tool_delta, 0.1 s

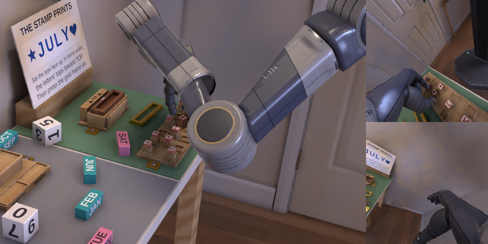R 208 300 1375, 0 100 0, -81 0 59, 96, tips 15 -12 123, 21 106 124, 4 106 125, -13 107 122, -28 104 102. L 44 595 1122, 0 100 0, -69 0 -72, 10, tips 15 -29 124, 15 -64 126, 6 -44 74, -10 -40 66, -22 -39 59. Camera 1451, 4 49 87, 100 -9 0

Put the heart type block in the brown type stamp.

R500500500 L509498502500499502499t500499500i500499499m500500500r500500500l500500500
